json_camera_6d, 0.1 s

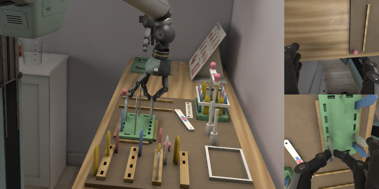R 38 6 1528, -18 93 32, -98 -19 1, 0, tips 0 -9 144, 23 78 145, 0 9 146, -23 83 144. L 32 -228 1938, -6 94 32, -24 30 -92, 126, tips 0 76 145, 23 -74 147, 0 -74 147, -23 -74 147. Base. Camera 631, 7 -95 -32
{"right": {"position": [0.038, 0.006, 1.528], "rotation": [-0.073, 0.309, -0.948, -0.982, -0.190, 0.014], "gripper": 0.000, "thumb": [0.000, -0.009, 0.144], "index": [0.023, 0.078, 0.145], "middle": [0.000, 0.009, 0.146], "ring": [-0.023, 0.083, 0.144]}, "left": {"position": [0.032, -0.228, 1.938], "rotation": [0.968, 0.135, -0.212, -0.244, 0.300, -0.922], "gripper": 0.126, "thumb": [0.000, 0.076, 0.145], "index": [0.023, -0.074, 0.147], "middle": [0.000, -0.074, 0.147], "ring": [-0.023, -0.074, 0.147]}, "base": [0.000, 0.000, 0.000]}

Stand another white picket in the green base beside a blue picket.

{"right": {"position": [0.037, 0.008, 1.531], "rotation": [-0.073, 0.313, -0.947, -0.983, -0.186, 0.014], "gripper": 0.000, "thumb": [0.000, 0.005, 0.138], "index": [0.023, 0.078, 0.145], "middle": [0.000, -0.012, 0.135], "ring": [-0.023, 0.089, 0.140]}, "left": {"position": [0.031, -0.229, 1.938], "rotation": [0.968, 0.135, -0.212, -0.244, 0.301, -0.922], "gripper": 0.126, "thumb": [0.000, 0.076, 0.145], "index": [0.023, -0.074, 0.147], "middle": [0.000, -0.074, 0.147], "ring": [-0.023, -0.074, 0.147]}, "base": [0.000, 0.000, 0.000]}
